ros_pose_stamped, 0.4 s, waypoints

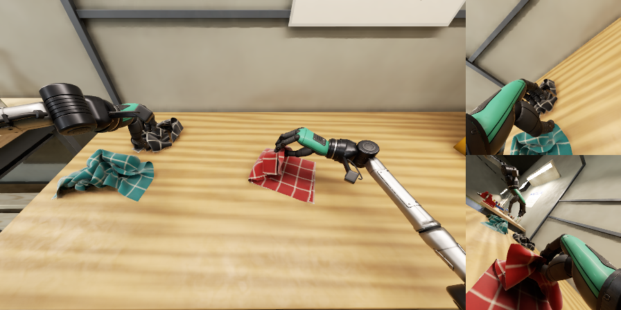R 564 -154 912, 30 68 -67, 29 61 74, 0, tips 16 41 123, 21 56 126, 4 55 125, -13 50 122, -27 51 109. L 547 243 987, 25 0 -97, -97 0 -25, 50, tips 15 -14 124, 21 -79 125, 4 -79 125, -12 -79 121, -28 -82 110. Base. Head 0 35. Camera 151 0 1282, 73 0 -68, 0 -100 0
right_pose: {position: {x: 0.5637, y: -0.1542, z: 0.9124}, orientation: {x: 0.196, y: 0.893, z: 0.398, w: 0.078}}
right_gripper: {position: 0.0000}
right_thumb: {thumb_x: 0.0157, thumb_y: 0.0407, thumb_z: 0.1232}
right_index: {index_x: 0.0212, index_y: 0.0559, index_z: 0.1256}
right_middle: {middle_x: 0.0036, middle_y: 0.0547, middle_z: 0.1252}
right_ring: {ring_x: -0.0126, ring_y: 0.0499, ring_z: 0.1221}
right_little: {little_x: -0.0271, little_y: 0.0511, little_z: 0.1093}
left_pose: {position: {x: 0.5470, y: 0.2432, z: 0.9870}, orientation: {x: -0.702, y: 0.700, z: -0.092, w: 0.089}}
left_gripper: {position: 0.0500}
left_thumb: {thumb_x: 0.0147, thumb_y: -0.0142, thumb_z: 0.1241}
left_index: {index_x: 0.0212, index_y: -0.0790, index_z: 0.1253}
left_middle: {middle_x: 0.0038, middle_y: -0.0793, middle_z: 0.1253}
left_ring: {ring_x: -0.0124, ring_y: -0.0794, ring_z: 0.1214}
left_little: {little_x: -0.0280, little_y: -0.0817, little_z: 0.1096}
base: {forward: 0.0000, left: 0.0000, turn_left: 0.000}
head: {pan: -0.001, tilt: 0.609}

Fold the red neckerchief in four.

right_pose: {position: {x: 0.5512, y: -0.1802, z: 0.8905}, orientation: {x: 0.188, y: 0.861, z: 0.464, w: 0.094}}
right_thumb: {thumb_x: 0.0177, thumb_y: 0.0578, thumb_z: 0.1160}
right_index: {index_x: 0.0201, index_y: 0.0432, index_z: 0.1204}
right_middle: {middle_x: 0.0041, middle_y: 0.0492, middle_z: 0.1227}
right_ring: {ring_x: -0.0125, ring_y: 0.0495, ring_z: 0.1219}
right_little: {little_x: -0.0275, little_y: 0.0515, little_z: 0.1093}
left_pose: {position: {x: 0.5471, y: 0.2433, z: 0.9871}, orientation: {x: -0.702, y: 0.700, z: -0.092, w: 0.089}}
left_gripper: {position: 0.0503}
left_thumb: {thumb_x: 0.0149, thumb_y: -0.0139, thumb_z: 0.1241}
left_index: {index_x: 0.0212, index_y: -0.0798, index_z: 0.1253}
left_ring: {ring_x: -0.0124, ring_y: -0.0796, ring_z: 0.1214}
left_little: {little_x: -0.0280, little_y: -0.0819, little_z: 0.1096}
